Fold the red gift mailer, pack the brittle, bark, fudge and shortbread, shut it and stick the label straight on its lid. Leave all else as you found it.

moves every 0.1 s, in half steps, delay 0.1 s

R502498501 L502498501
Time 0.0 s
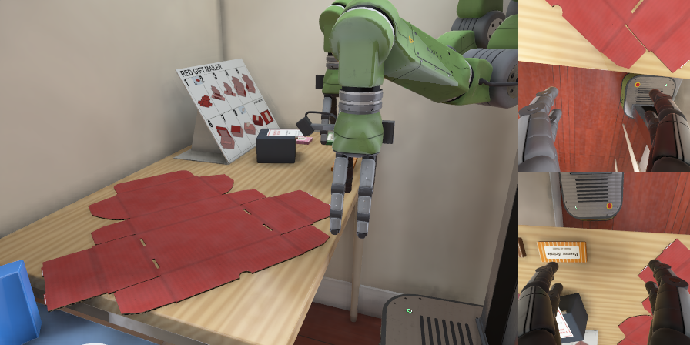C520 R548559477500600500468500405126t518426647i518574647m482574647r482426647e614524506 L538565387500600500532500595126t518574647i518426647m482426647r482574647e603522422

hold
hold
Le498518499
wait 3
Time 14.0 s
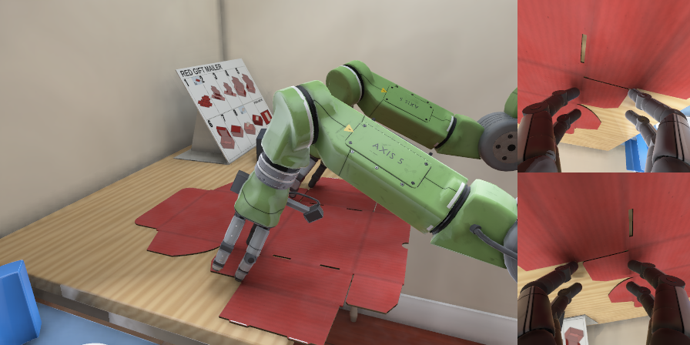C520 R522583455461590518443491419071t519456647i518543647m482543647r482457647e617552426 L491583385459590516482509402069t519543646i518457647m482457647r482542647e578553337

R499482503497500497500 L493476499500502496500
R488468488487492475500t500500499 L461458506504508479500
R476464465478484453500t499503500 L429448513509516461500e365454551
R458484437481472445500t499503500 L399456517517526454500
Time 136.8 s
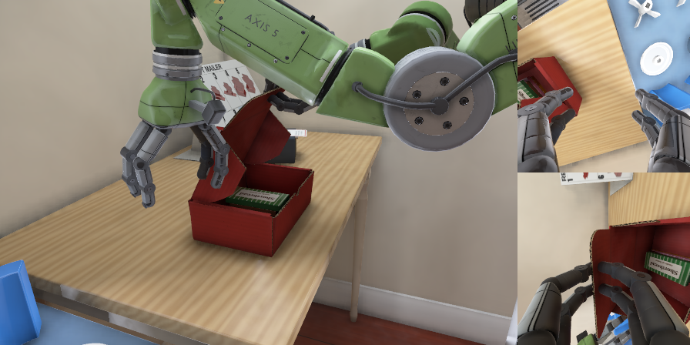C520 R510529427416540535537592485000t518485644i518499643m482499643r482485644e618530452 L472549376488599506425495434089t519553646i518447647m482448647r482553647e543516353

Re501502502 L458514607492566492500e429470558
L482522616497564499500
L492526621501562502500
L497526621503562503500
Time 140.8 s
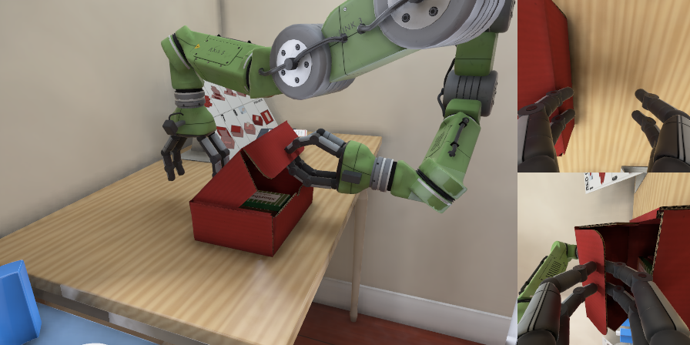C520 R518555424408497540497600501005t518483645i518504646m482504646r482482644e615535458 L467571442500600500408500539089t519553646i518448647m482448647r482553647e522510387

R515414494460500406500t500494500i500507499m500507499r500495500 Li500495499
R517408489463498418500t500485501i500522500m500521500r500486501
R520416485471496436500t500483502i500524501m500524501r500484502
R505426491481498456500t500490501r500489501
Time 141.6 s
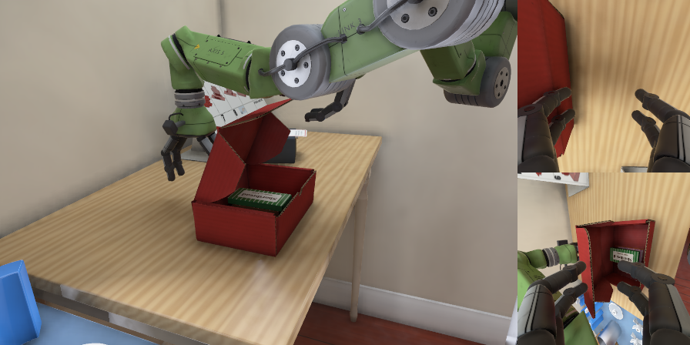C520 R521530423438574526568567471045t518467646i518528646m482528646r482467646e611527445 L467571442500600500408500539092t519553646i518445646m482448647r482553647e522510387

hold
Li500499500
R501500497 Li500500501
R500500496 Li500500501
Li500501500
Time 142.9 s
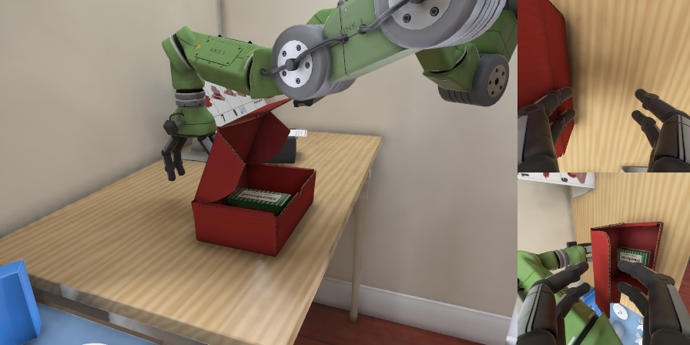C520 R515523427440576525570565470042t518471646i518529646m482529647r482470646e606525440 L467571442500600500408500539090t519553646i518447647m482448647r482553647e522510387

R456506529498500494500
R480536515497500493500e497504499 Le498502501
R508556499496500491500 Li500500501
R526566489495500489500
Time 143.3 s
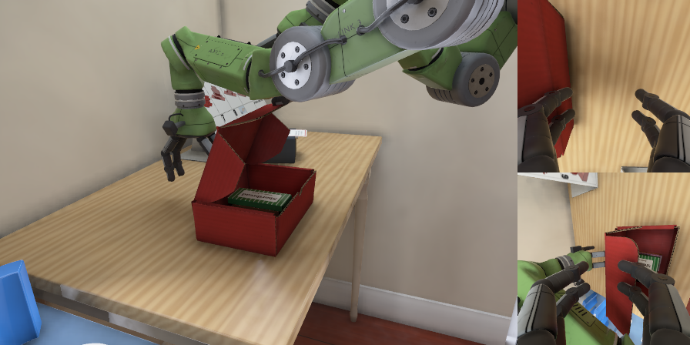C520 R507525433443579524573562469042t518471646i518529646m482529647r482470646e599524437 L467571442500600500408500539090t519553646i518447646m482448647r482553647e522511387

R524568490495500489500i500501500
R513566495495500489500
R503558497495500489500i500503501m500503501
R499548498496500491500i500504501
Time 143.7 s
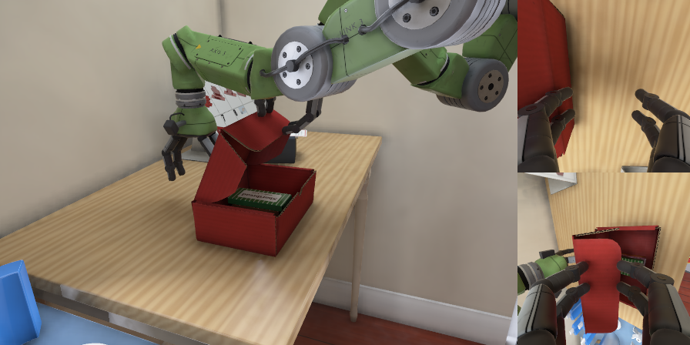C520 R511540431450584521577554467041t518471646i518528646m482528646r482470646e604527439 L468571442500600500408500539089t519553646i518448647m482448647r482553647e522511387

R506556498t500500501i500499500m500499500
R507548497499500498500t500503500i500492498m500491498r500507499
R515542494503500507500t500507499i500485496m500485496r500513497 Li500498499
R520540491507500517500t500506499i500489497m500489497r500511498
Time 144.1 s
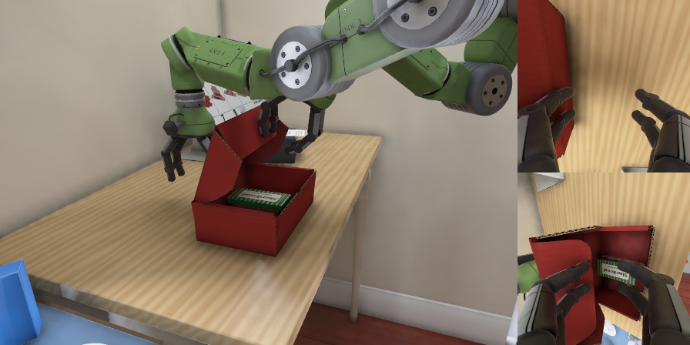C520 R512550431453586521579552466036t518474646i518525646m482525646r482473646e607529439 L467572442500600500408500539089t519553646i518448647m482448647r482553647e522511387

R524538490510500524500t500495501i500506501m500507501r500495501 Li500499500
R522538491512500529500t500492502i500511503r500489503
R518538492511498532500r500490503
R512534493510498528500t500498501r500496501
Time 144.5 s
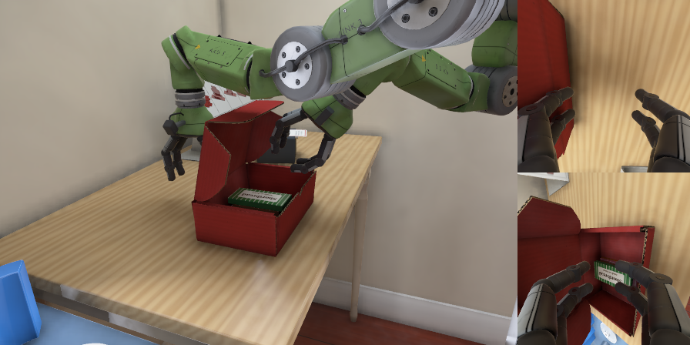C520 R516558429438574527568568471039t518472646i518526646m482527646r482473646e619531447 L467571442500600500408500539089t519553646i518448647m482448647r482553647e522511387

R508520494507500517500
R503506497503500507500
R501500497 Li500498499
hold
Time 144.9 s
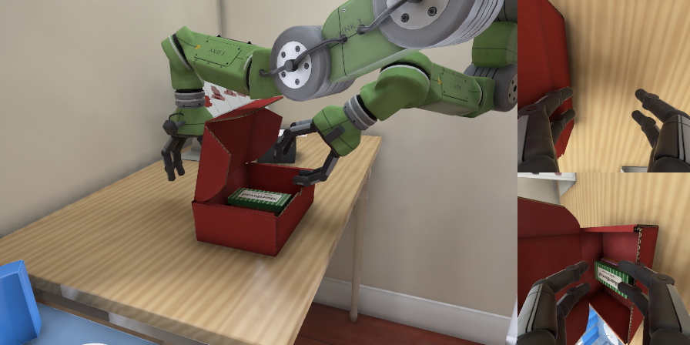C520 R517562429430565530560576475042t518471647i518529647m482529646r482471647e623531453 L467571442500600500408500539089t519553646i518448647m482448647r482553647e522511387

hold
hold
R502498499
hold
Li500497500
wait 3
Re499510498
Li500497499
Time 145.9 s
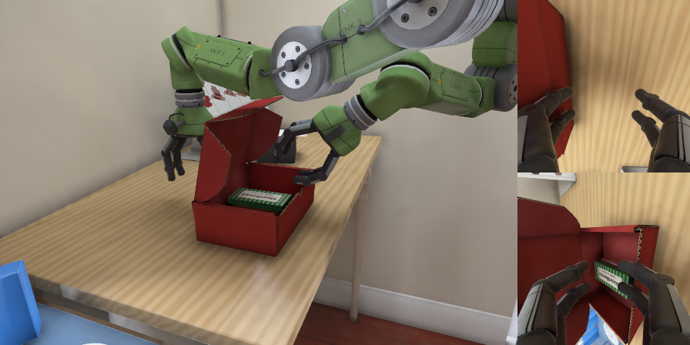C520 R517561429430565530560576474042t518471647i518529647m482529646r482471647e623531453 L467571442500600500408500539090t519553646i518447647m482448647r482553647e522511387

R511490506497498497500e509508501 L495490493500502500500t500496500i500503500m500503500r500496500e500502500
R540462527491494489500e544486505 L475466476t500490500i500509500m500509500r500490500e484482494
R559446547486490482500e572472491 L459448459503504501500t500488500i500512500m500511500r500488500e478480483
R548444562486484478500e568474445 L465446443507510501500i500512500m500511500r500488500e489496468
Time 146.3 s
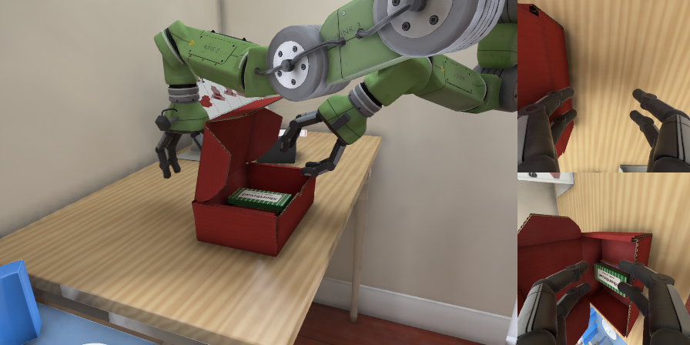C520 R522557433433570524565571473042t518471647i518529647m482529646r482471647e627531454 L463567439500600500408500540079t518547646i518451647m482452647r482547647e521511387

R529452573487480475500 L480460432509516501500t500495500i500512500m500512500r500488500
R511456578491478473500 L485466428509518501500t500497500i500512500m500512500r500488500
R499460581493474473500 L486468426509520501500t500495500i500511500m500511500r500494500
R493464586493472473500 L486470426509520501500t500490500i500505500m500505500r500495500
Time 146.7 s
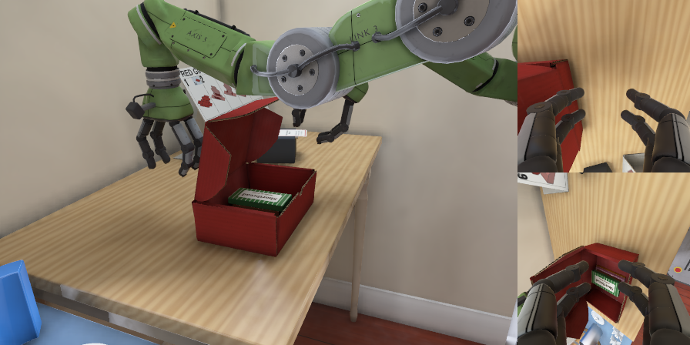C520 R528547448445583508581555478042t518471647i518529647m482529646r482471647e634528436 L459558425499600507414496550058t518539646i518465647m482466647r482534647e520511378

R483466588492472471500 L487470427509520501500t500499500
R472468588491470469500 L489466429509520501500t500495499i500509498m500509498r500489498
R449474574492470471500 L496466430510520502500t500497500i500502500m500502500r500497500
R424484556492472477500 L508466431510520502500t500496500i500504499m500505499r500496499
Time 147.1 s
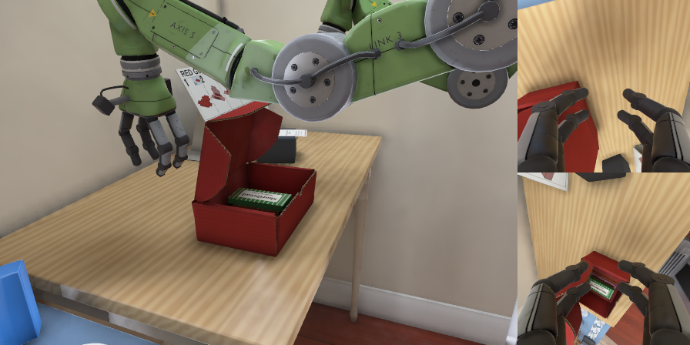C520 R524541466464593491593535495042t518471647i518529647m482529646r482471647e605525435 L456551409499599515422490562045t518534646i518472646m482473646r482527646e521513368

R415494530495476483500 L523468440510520504500t500490498i500512497m500512497r500489497
R418502502499484487500 L538472456510520504500t500500501i500499500m500499500r500502500
R426506484501492493500e437478520 L552476469510520504500t500500501i500496501m500495501r500504501e520504485
R434510473e453490507 L556478478509518505500
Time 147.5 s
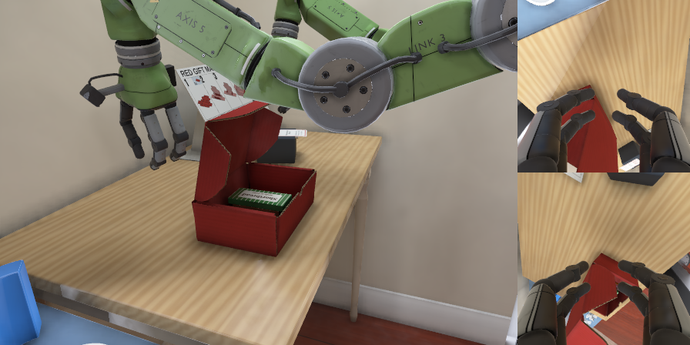C520 R506540471479596482597523508042t518471647i518529647m482529646r482471647e582514448 L461545398498597523433482572034t518528646i518478645m482478645r482523645e528514360

R455510476 L544486486507512506500
R479506487
R496502495501500502500 L506498500
hold
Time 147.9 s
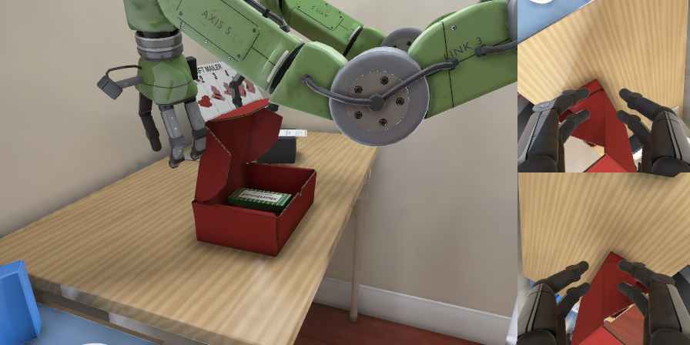C520 R498541467479596483597523509042t518471647i518529647m482529646r482471647e575513449 L468542396497596527439477575042t518529647i518471646m482471647r482528646e535517356

hold
hold
hold
hold
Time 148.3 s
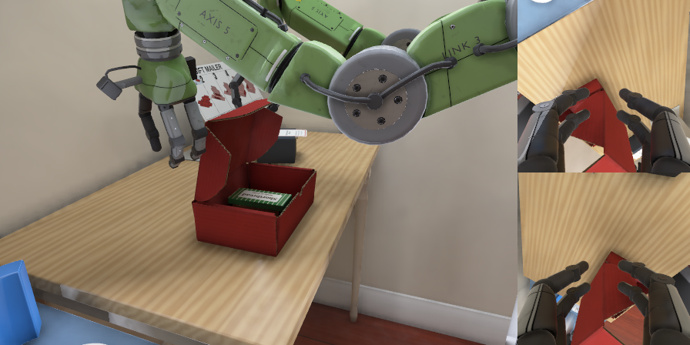C520 R498542467479596483597523509042t518471647i518529647m482529646r482471647e576513449 L468542396497596527439477576042t518529647i518471646m482471647r482528646e535517356

hold
L504500498
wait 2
R503500497 L505498502
R509508481 L517506510
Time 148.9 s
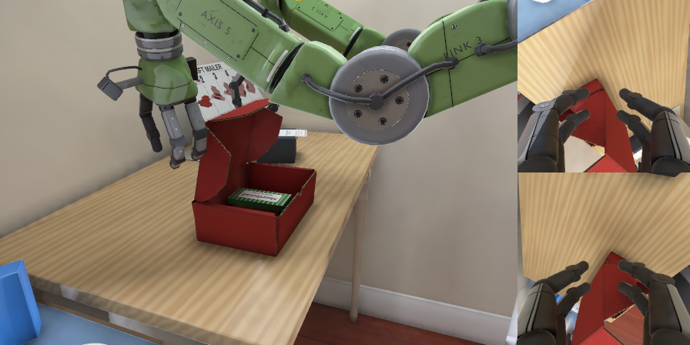C520 R498542467479596483597523509042t518471647i518529647m482529646r482471647e576513449 L468542396497596527439477576042t518529647i518471646m482471647r482528646e535517356

R515516463 L531512517
R517514463 L533510516
R514506470 L528506514
R506502474 L523504512
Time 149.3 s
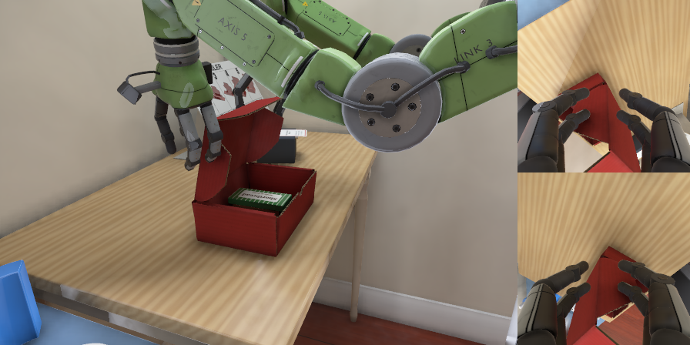C520 R500545461479596483597523509042t518471647i518529647m482529646r482471647e579516446 L474544399497596527439477576042t518529647i518471646m482471647r482528646e539519356

R502502473 L520504516
R501502476 L519502518
R501502478501502502500m500498500 L518500516m500501500
R507506482502502506500 L518504507502500506500e525498492
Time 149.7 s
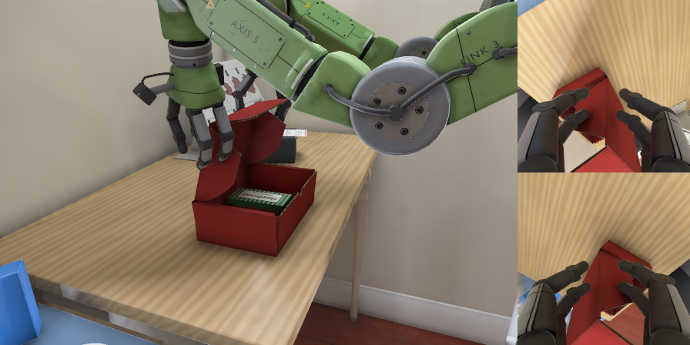C520 R501545456479596483597523509042t518471647i518529647m482531647r482471647e581517444 L478545403497596527439477576042t518529647i518471646m482470647r482528646e541520356

R515508485505502511500m500497500 L522508500503500512500e542506482
R523512488508502514500 L527512493505498517500
R528516488511502517500m500496500 L528516490506496519500m500502499
R526518489512504519500 L526520489506496519500m500503499
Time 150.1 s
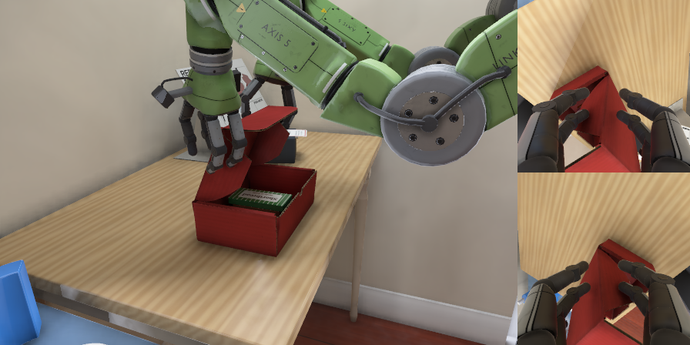C520 R504548453471595488595530509042t518471647i518529647m482530647r482471647e587522442 L482547402488595529441470575042t518529647i518471646m482470647r482528646e549522353

R526524489510504519500m500497500 L526524489507498521500
R524526490510504519500 L526524489507498521500m500502500
R523526492510504519500 L523526488505496522500
R521528493510504519500 L521528489506496524500
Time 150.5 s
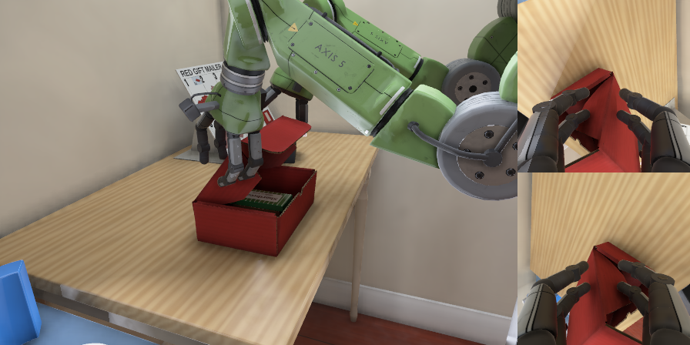C520 R509552451457590497590543510042t518471647i518529647m482528647r482471647e601528437 L487552400473591533445458572042t518529647i518471646m482472646r482528646e562529347

R518526492510504519500 L518526490507496521500
R513516495507502512500 L510516493504498514500
R506506498m500501500 L506506498
Rm500501500 Lm500500501
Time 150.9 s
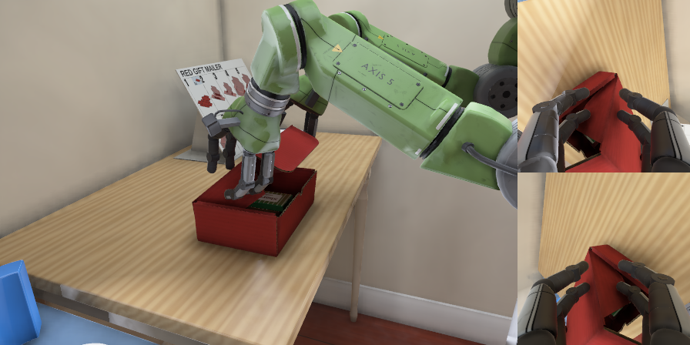C520 R512556450448585503585552511042t518471647i518529647m482527647r482470647e615530435 L489556398461585535449449569042t518529647i518471646m482472646r482529646e573532340

R500502500500500500500
Rm500501500r500501500 L500502500
hold
Rm500501500
